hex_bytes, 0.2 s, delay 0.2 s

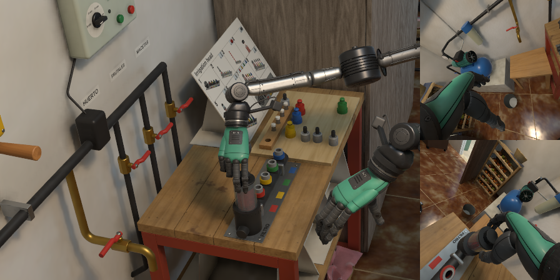R -31 1046 1429, -2 100 -1, -14 -1 -99, 62, tips 15 9 124, 24 85 126, 7 85 125, -10 40 66, -22 39 60. L 177 895 1039, 0 100 0, 99 0 15, 96, tips 15 12 123, 21 -106 124, 4 -106 125, -13 -107 122, -28 -104 102. Base. Camera 1970, -6 54 84, 99 11 0

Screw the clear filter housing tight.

8008008007FD7FE8509988008408008007B38008007AF800800800800800800800800800800800800800000800800800800800800800800800800800800800800800800800800
